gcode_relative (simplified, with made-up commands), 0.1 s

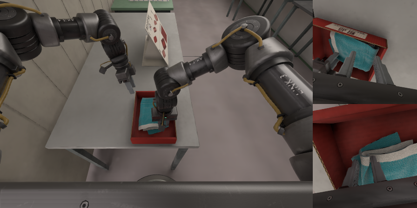R 428 -34 829, 0 0 -100, -7 100 0, 26. L 562 117 947, -17 -22 -96, 98 0 -18, 40. Base. Head 0 55. Camera 122 0 1438, 57 0 -82, 0 -100 0

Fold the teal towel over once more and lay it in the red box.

T1 G91 G1 X0.0 Y0.6 Z0.3 A0.0 B0.0 C0.0 S20.7
